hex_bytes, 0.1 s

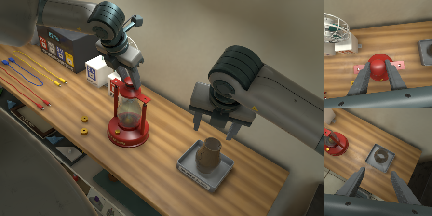R 182 501 490, 12 92 37, 95 0 -30, 72. L -39 558 730, 23 92 32, 81 0 -58, 41. Camera 793, 7 67 74, 99 -11 0

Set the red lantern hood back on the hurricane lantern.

8008008008008008007108007FB81B800800800C28
